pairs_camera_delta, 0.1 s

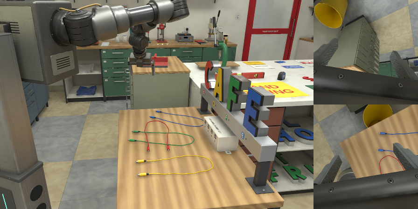R -80 -176 1385, 5 65 76, 99 4 -10, 110. L -559 -248 1555, 27 69 67, -81 -22 55, 110. Base. Camera 637, 0 -93 -38

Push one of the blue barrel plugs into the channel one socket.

R: position x=-1 y=+0 z=-2 rotation rx=+0.1 ry=+0.0 rz=-0.1 | L: position x=-1 y=+0 z=-2 rotation rx=+0.1 ry=+0.0 rz=+0.0 | base forward=+40 left=+0 turn_left=+0.0
